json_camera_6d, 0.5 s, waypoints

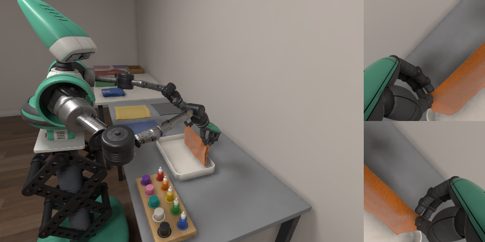R 117 106 947, -5 91 42, 82 -20 54, 1, tips 17 42 122, 24 59 125, 7 58 125, -10 43 56, -22 42 51. L 32 19 1122, -3 90 42, -98 5 -19, 0, tips 17 -44 122, 25 -59 125, 6 -57 124, -10 -43 56, -22 -42 51. Base. Camera 1446, 5 -90 -43
{"right": {"position": [0.117, 0.106, 0.947], "rotation": [-0.576, -0.372, 0.728, 0.816, -0.203, 0.542], "gripper": 0.001, "thumb": [0.017, 0.042, 0.122], "index": [0.024, 0.059, 0.125], "middle": [0.007, 0.058, 0.125], "ring": [-0.010, 0.043, 0.056], "little": [-0.022, 0.042, 0.051]}, "left": {"position": [0.032, 0.019, 1.122], "rotation": [0.190, 0.423, -0.886, -0.981, 0.050, -0.186], "gripper": 0.000, "thumb": [0.017, -0.044, 0.122], "index": [0.025, -0.059, 0.125], "middle": [0.006, -0.057, 0.124], "ring": [-0.010, -0.043, 0.056], "little": [-0.022, -0.042, 0.051]}, "base": [0.000, 0.000, 0.000]}

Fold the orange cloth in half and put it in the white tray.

{"right": {"position": [0.090, 0.130, 0.945], "rotation": [-0.577, -0.362, 0.733, 0.817, -0.243, 0.523], "gripper": 0.000, "thumb": [0.019, 0.064, 0.112], "index": [0.021, 0.047, 0.120], "middle": [0.006, 0.046, 0.119], "ring": [-0.010, 0.042, 0.056], "little": [-0.021, 0.042, 0.051]}, "left": {"position": [0.004, 0.043, 1.121], "rotation": [0.190, 0.429, -0.883, -0.982, 0.087, -0.169], "gripper": 0.000, "thumb": [0.018, -0.063, 0.112], "index": [0.022, -0.047, 0.120], "middle": [0.006, -0.046, 0.119], "ring": [-0.010, -0.042, 0.056], "little": [-0.021, -0.041, 0.052]}, "base": [0.000, 0.000, 0.000]}
